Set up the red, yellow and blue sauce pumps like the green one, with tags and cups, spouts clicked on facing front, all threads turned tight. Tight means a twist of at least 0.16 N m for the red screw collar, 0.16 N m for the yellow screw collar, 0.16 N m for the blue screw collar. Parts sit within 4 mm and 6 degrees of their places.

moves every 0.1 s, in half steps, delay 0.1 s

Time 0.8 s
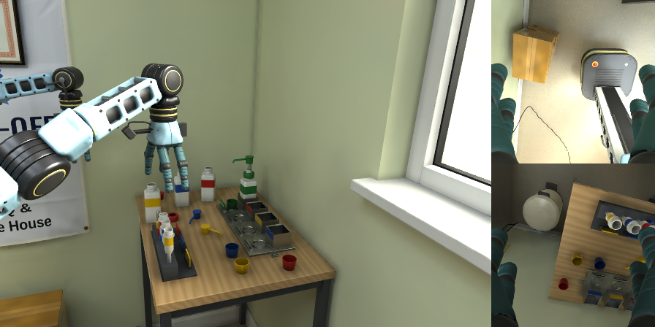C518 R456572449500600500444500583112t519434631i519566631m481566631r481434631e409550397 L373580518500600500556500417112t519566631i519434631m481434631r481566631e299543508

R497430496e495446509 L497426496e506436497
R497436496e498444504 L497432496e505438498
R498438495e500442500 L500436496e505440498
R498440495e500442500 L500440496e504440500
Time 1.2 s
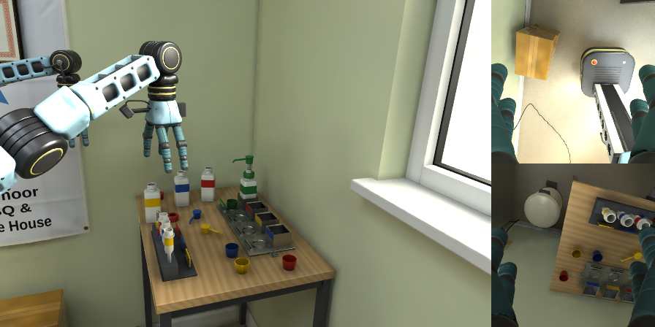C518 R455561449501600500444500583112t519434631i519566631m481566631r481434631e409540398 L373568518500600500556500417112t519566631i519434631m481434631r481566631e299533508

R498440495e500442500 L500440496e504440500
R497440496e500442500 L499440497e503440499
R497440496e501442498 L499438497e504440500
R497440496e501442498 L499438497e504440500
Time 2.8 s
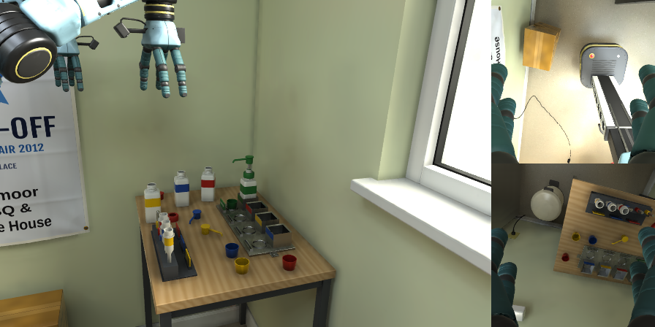C518 R455521449500600500444500583112t519434631i519566631m481566631r481434631e409500398 L373529518500600500556500417112t519566631i519434631m481434631r481566631e299493508

R498460495e508442489 L497458496e502452501
R498472495e506458489 L497470496e502466501
Re503480495 L499482497
hold
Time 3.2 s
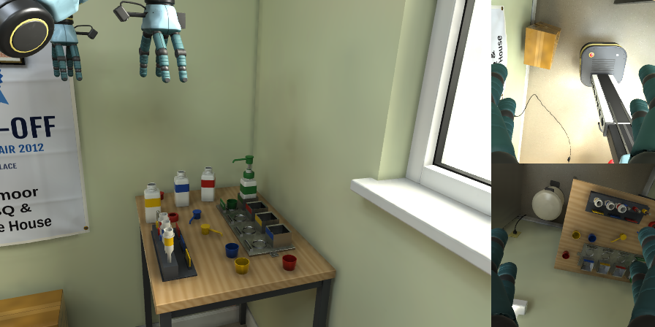C518 R456515449500600500444500583112t519434631i519566631m481566631r481434631e410492396 L373523518500600500556500417112t519566631i519434631m481434631r481566631e299487508

R497498494
hold
hold
hold
B503502496
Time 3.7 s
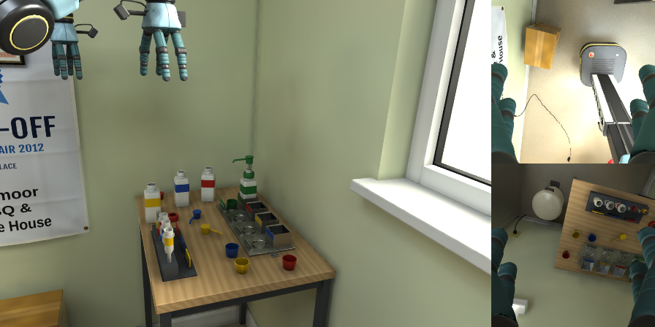C518 R456515449500600500444500583112t519434631i519566631m481566631r481434631e410492396 L373523518500600500556500417112t519566631i519434631m481434631r481566631e299486508

B509506488
B518511477
B526517466
B534521456
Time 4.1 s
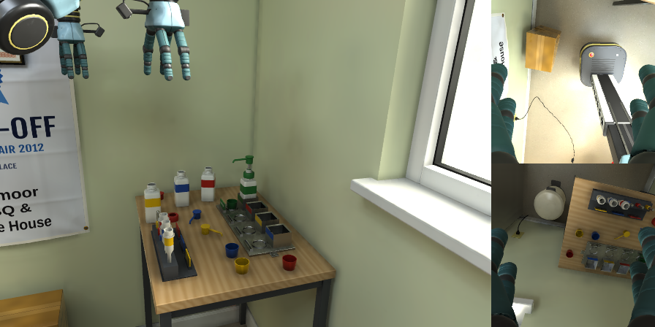C518 R461515447500600500449500586112t519434631i519566631m481566631r481434631e413492398 L383523520500600500551500414112t519566631i519434631m481434631r481566631e309486516

B541525448
B546527441
B550530435
B554531430
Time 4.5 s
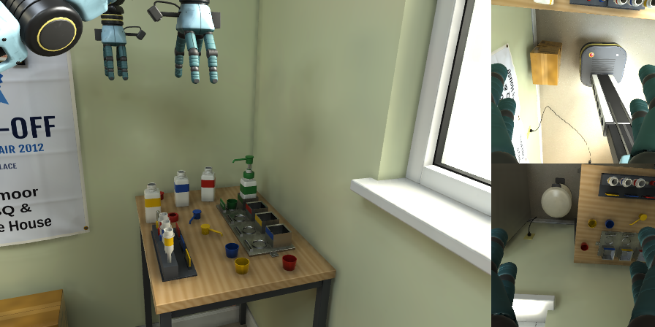C518 R478515444500600500464500593112t519434631i519566631m481566631r481434631e422492402 L413523529500600500536500407112t519566631i519434631m481434631r481566631e339486535

B556533428
B557533428
B556532429
B554531431
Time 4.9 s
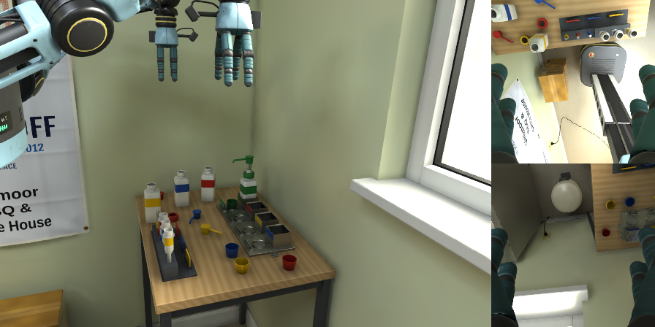C518 R498515434500600500484500599112t519434631i519566631m481566631r481434631e434492404 L452523530500600500516500401112t519566631i519434631m481434631r481566631e380486552

B550529436
B545527442
B539523449
B532520458
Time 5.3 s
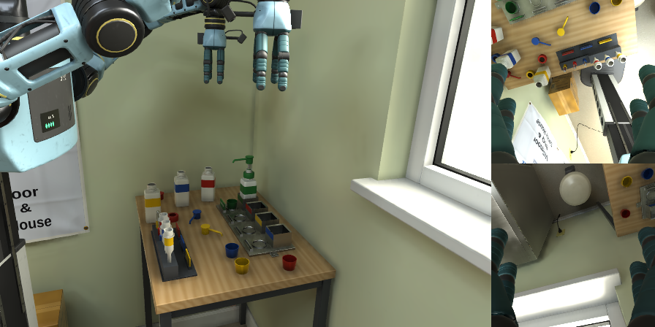C518 R513515422500600500501500600112t519434631i519566631m481566631r481434631e445492404 L484523525500600500499500400112t519566631i519434631m481434631r481566631e416486559

B525516468
B517511478
B508505489
hold
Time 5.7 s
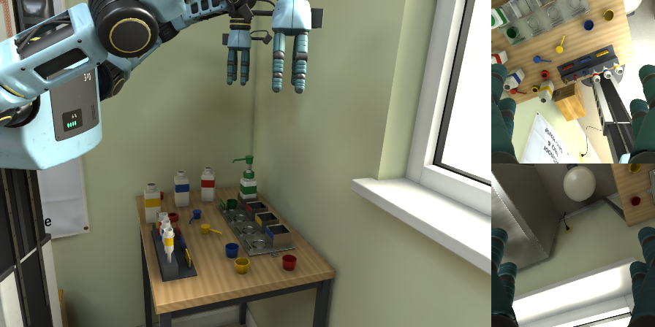C518 R519515417500600500508500600112t519434631i519566631m481566631r481434631e449491403 L496523522500600500492500400112t519566631i519434631m481434631r481566631e431486560

hold
hold
hold
hold
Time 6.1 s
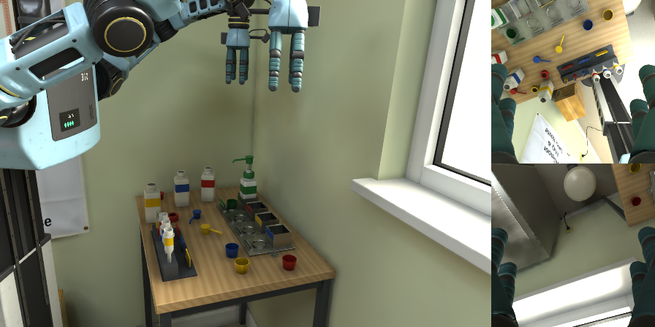C518 R517515416500600500508500600112t519434631i519566631m481566631r481434631e449492404 L494523522500600500492500400112t519566631i519434631m481434631r481566631e431486560

hold
hold
hold
hold
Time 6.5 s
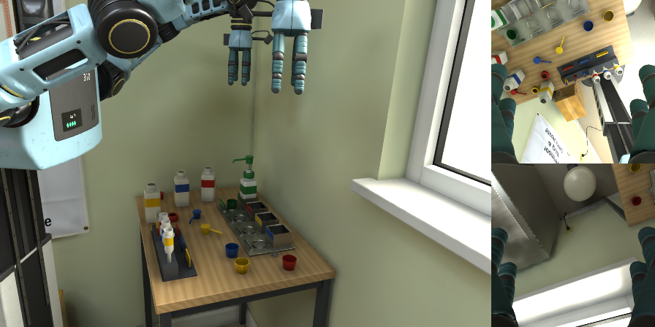C518 R518515417500600500508500600112t519434631i519566631m481566631r481434631e449492404 L496523522500600500492500400112t519566631i519434631m481434631r481566631e431486560

hold
hold
hold
L477528510501484503500t500498500i500502500m500502500r500497500e492522523
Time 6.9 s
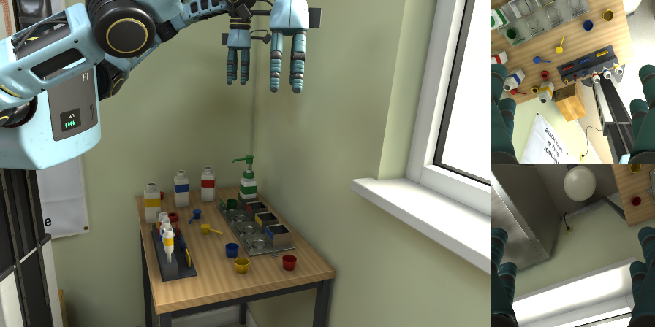C518 R518515417500600500508500600112t519434631i519566631m481566631r481434631e449492404 L495523522500600500492500400112t519566631i519434631m481434631r481566631e431486560

L449556523500466504500t500488500i500512500m500512500r500488500e477546549
L421590538499448506500t500488500i500512500m500512500r500488500e461580574
L407606548499436506500t500489500i500511500m500511500r500489500e448600581
Re501504503 L400618553498430508500t500489500i500511500m500511500r500489500e440622579
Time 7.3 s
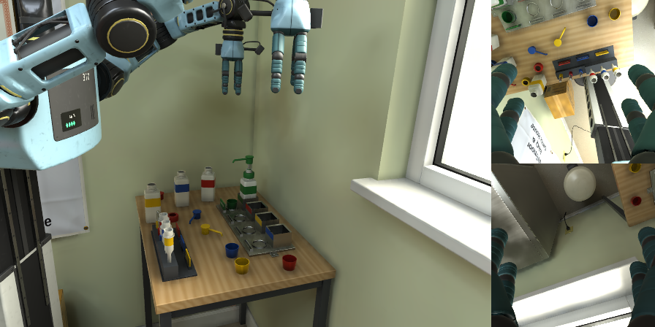C518 R518515417500600500508500600112t519434631i519566631m481566631r481434631e449492403 L486535527498600499516500401092t519554631i519445631m481445631r481555631e425497570

L398622552497428510500t500489500i500511500m500511500r500489500
L397624550496428512500t500496501i500507501m500507501r500493501
L397624550496426512500t500482499i500529498m500529498r500471498
L394626551495426509500t500499500i500501500m500501500r500499500e383642524
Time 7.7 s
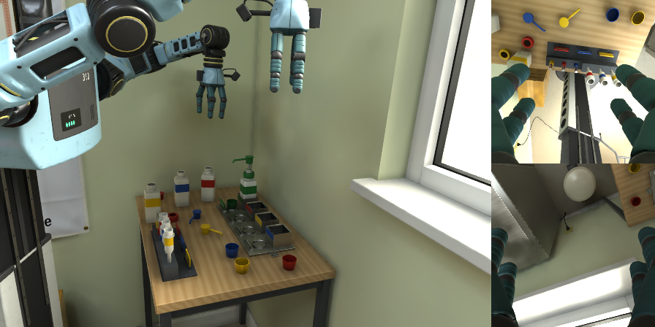C518 R518515417500600500508500600112t519434631i519566631m481566631r481434631e449492404 L470555536494600495554499416069t519543632i519458632m481458632r481542632e412520581

L393626552495426509500t500481497i500526495m500526495r500474495e363620507
L392624554494426508500t500506499i500491499m500491499r500510499e343588490
L393622557494426508500e333558473
L393622557495426506500e332544455
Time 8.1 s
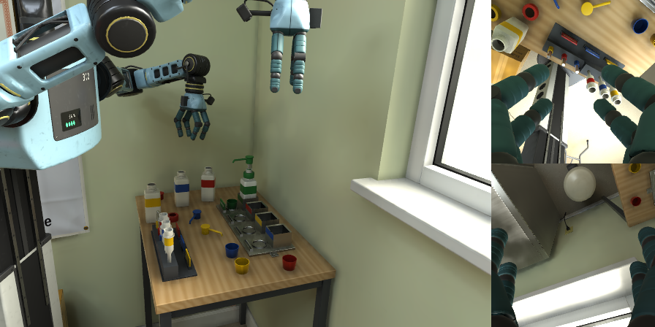C518 R518515417500600500508500600112t519434631i519566631m481566631r481434631e449492404 L453576544493599487584498445058t519539631i519465631m481465631r481536631e388538580

L393624557495426506500i500492500m500492500
L395624553493428505500r500503500e347496433
L395624553494428503500e368452437
L395622553495428502500e396416448
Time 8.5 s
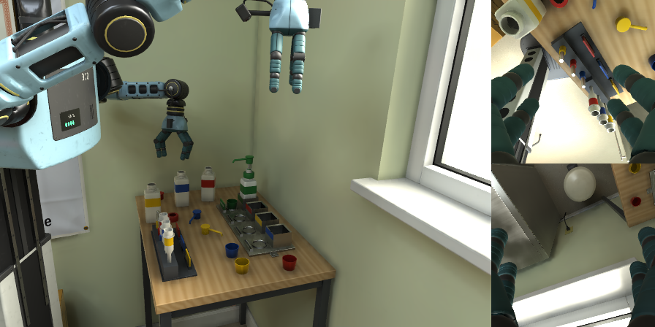C518 R517515417500600500508500600112t519434631i519566631m481566631r481434631e449492404 L436597553497598480599500484069t519543631i519457631m481457631r481543631e362539570

Re502504501 L395618553495428502500e428402460
L406606550494436499500e459412474
L422586540496448500500e482430486
Re500498500 L448554527498466499500e496458495
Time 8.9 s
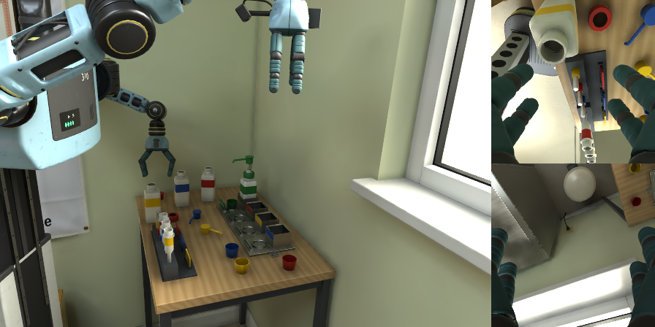C518 R517515417500600500508500600112t519434631i519566631m481566631r481434631e449492404 L421615562505597476598500521070t519543631i519457631m481457631r481543631e352525565

L473526513
hold
hold
hold
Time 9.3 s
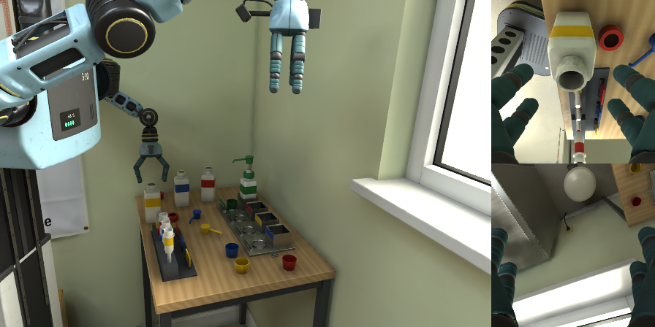C518 R517515417500600500508500600112t519434631i519566631m481566631r481434631e449492404 L418619564507597477596500529070t519543631i519457631m481457631r481543631e352522565

hold
hold
hold
L497498496
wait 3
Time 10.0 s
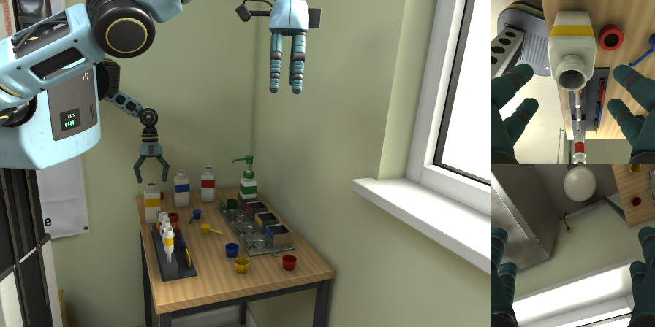C518 R517515417500600500508500600112t519434631i519566631m481566631r481434631e449492404 L418619563507597477596500528070t519543631i519457631m481457631r481543631e352522565

L497518496e516496513
L497540496e532492526
Re500502500 L497556496e548492537
L497562496e556494540
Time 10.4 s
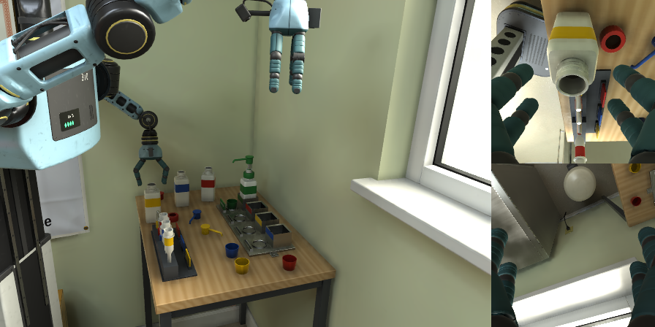C518 R517515417500600500508500600112t519434631i519566631m481566631r481434631e449493404 L418624563507597477596500528070t519543631i519457631m481457631r481543631e356522568

L497558496e556494539
L496550498t500494500i500506500m500506500r500494500e557496534
Re499498497 L496534498501500498500i500511500m500511500r500489500e542498524
L496520498t500494500i500506500m500506500
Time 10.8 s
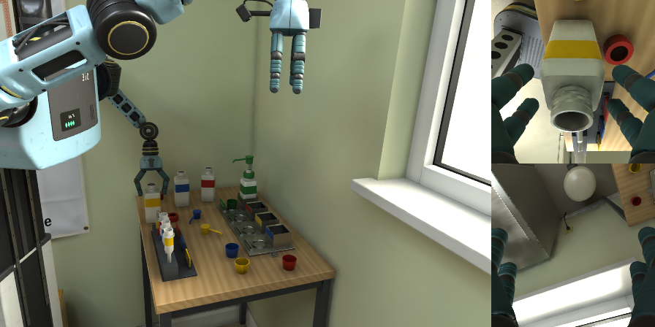C518 R518515417500600500508500600112t519434631i519566631m481566631r481434631e449493404 L418633563507597477596500528062t519539631i519461631m481461631r481539631e365521574

Lt500495500i500505500m500505500r500495500
Lt500495500i500504500m500504500r500499500
Lt500495500i500508499m500508499r500492499
Lt500488498i500521496m500521496r500479496
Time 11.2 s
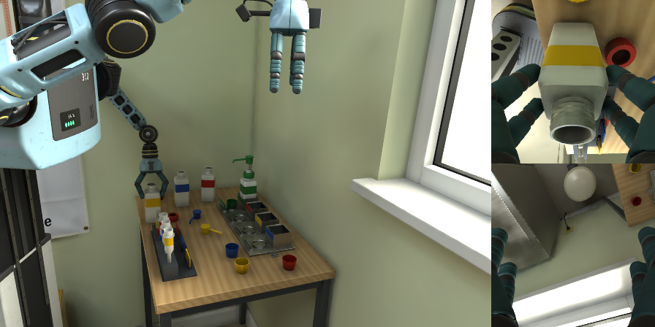C518 R517515417500600500508500600112t519434631i519566631m481566631r481434631e449492403 L418634563507597477596500528052t519534631i519466631m481466631r481534631e366521574

Lt500480495i500532490m500532490r500467490
Lt500479495i500533490m500534490r500466489
hold
Lt500481496i500531490m500531490r500468490
Lt500482496i500529491m500530491r500470491
Lt500483497i500528492m500529492r500471492
L498492499m500528492r500472492
L501478498t500484497
L511440497i500527493
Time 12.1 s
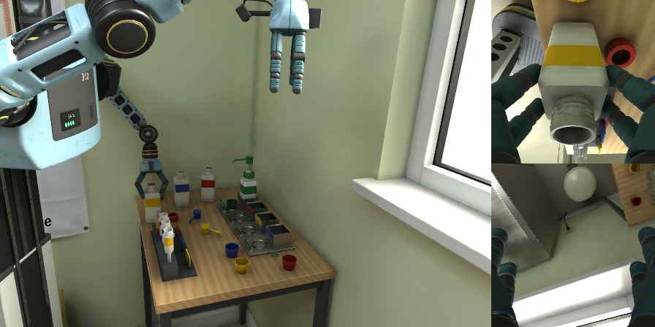C518 R518515417500600500508500600112t519434631i519566631m481566631r481434631e449492404 L418633563507597477596500528050t519533630i519467631m481467631r481533631e365520574

L529406493e473468479
Re501502503 L567398488500498500500e492482494
L607410482e529506518
Re499498497 L640438479500498500500e575528542
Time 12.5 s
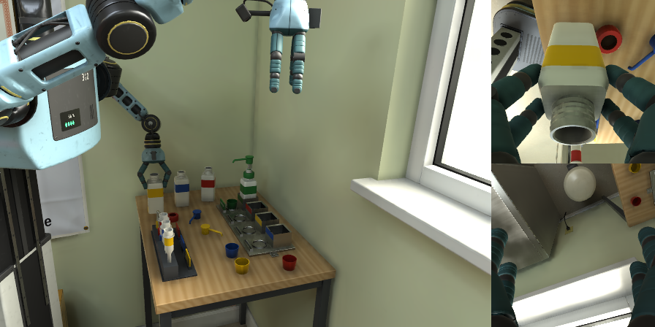C518 R517515417500600500508500600112t519434631i519566631m481566631r481434631e449492404 L424620562507597477596500529050t519533630i519467631m481467631r481533631e364517573

L659458477e608538552
L666474477500498500500e630542550
L667480475e641540540
L667486475501496498500
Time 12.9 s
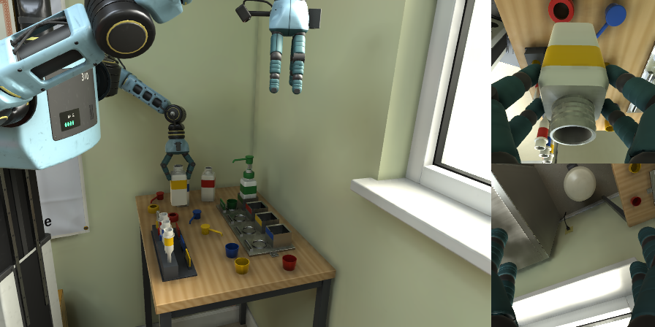C518 R518515417500600500508500600112t519434631i519566631m481566631r481434631e449492404 L450613559506597477596501530050t519533630i519467631m481467631r481533631e383523581

L666488472
L665494474
L668498473500496496500
L667504475
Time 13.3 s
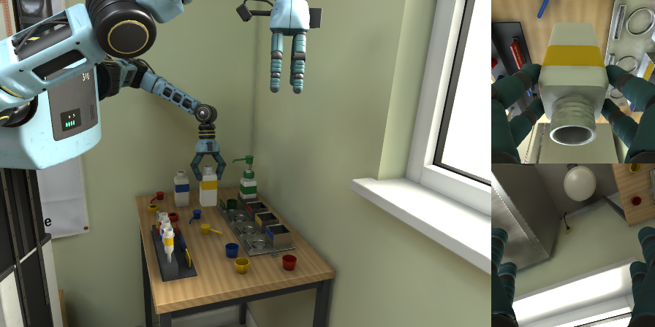C518 R518515417500600500508500600112t519434631i519566631m481566631r481434631e449492404 L477612555506597477595501531050t519533630i519467631m481467631r481533631e408528582

L667508475
L666510477501498498500e655524432
L662512476e651526415
L644510479504496497500
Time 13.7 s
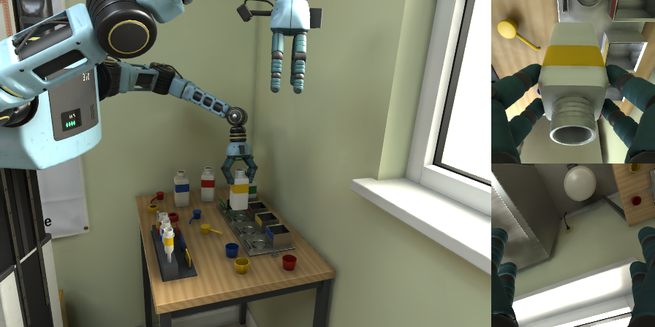C518 R518515417500600500508500600112t519434631i519566631m481566631r481434631e449492403 L505614551507597476595501532050t519533630i519467631m481467631r481533631e434532572

L618508483
L575504487
L534502495
L509500500
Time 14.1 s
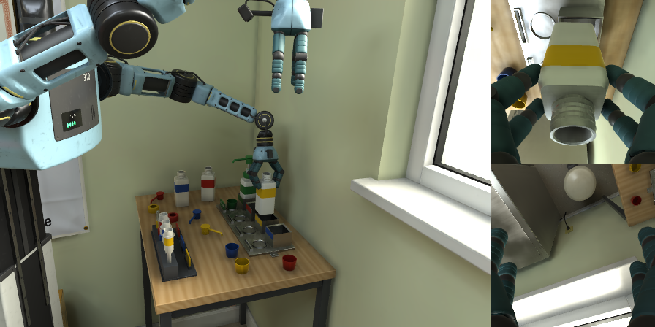C518 R518515417500600500508500600112t519434631i519566631m481566631r481434631e449492404 L524615548507597477594501533050t519533630i519467631m481467631r481533631e447535561

hold
hold
hold
L496512500498498499500
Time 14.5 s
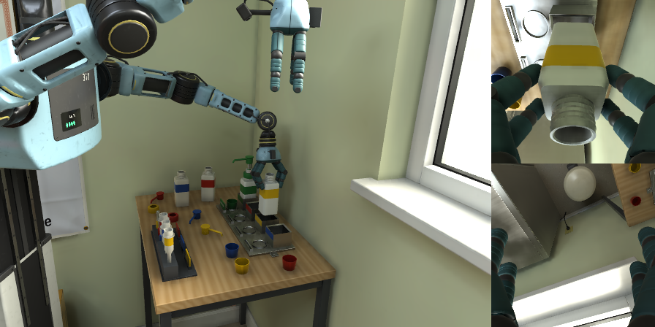C518 R518515417500600500508500600112t519434631i519566631m481566631r481434631e449492404 L524615549508597478594500534050t519533630i519467631m481467631r481533631e447535560

L493526501
L491534500496498498500
L494536499
L496546498
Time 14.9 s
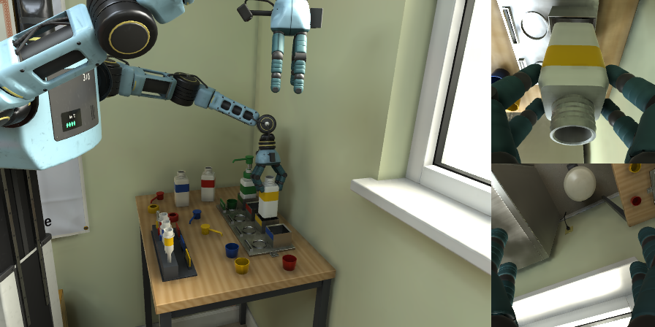C518 R518515417500600500508500600112t519434631i519566631m481566631r481434631e449492404 L524620549509597476594500534050t519533630i519467631m481467631r481533631e448538560

L496558498
L496560498
L496550498
L496530498
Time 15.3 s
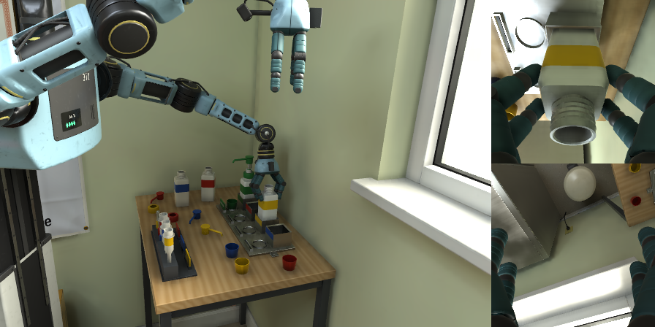C518 R518515417500600500508500600112t519434631i519566631m481566631r481434631e449492404 L524629549509597476594500535050t519533630i519467631m481467631r481533631e450543555

hold
hold
L495498497
hold
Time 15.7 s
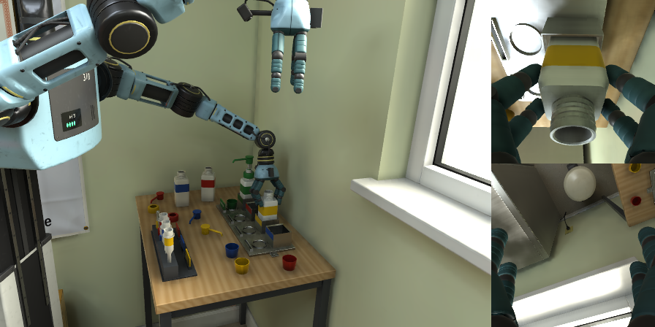C518 R518515417500600500508500600112t519434631i519566631m481566631r481434631e449492404 L524632549509597476594500535050t519533630i519467631m481467631r481533631e450545554

hold
Lt500492498i500514497m500514497r500485497
Lt500499500i500499500m500499500r500499500
Lt500502500i500498500m500498500r500502500
Lt500504500i500496500m500496500r500504500
Lt500507500i500494500m500494500r500507500
